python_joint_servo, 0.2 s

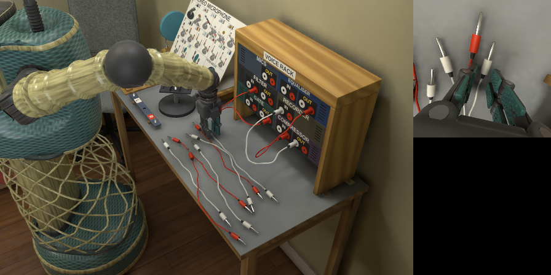R joints 122 20 49 114 -72 -52 -50, 640 7 822, 4 2 -100, 80 60 5, 28. Torso joints 530. Camera 834 -1209 1827, -13 75 -65, 99 15 -3
arm.servo_j([2.138, 0.351, 0.850, 1.996, -1.250, -0.909, -0.867])
arm.gripper.move(0.028)
torso.move(0.530)

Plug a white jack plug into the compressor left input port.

arm.servo_j([2.132, 0.353, 0.847, 1.997, -1.257, -0.899, -0.866])
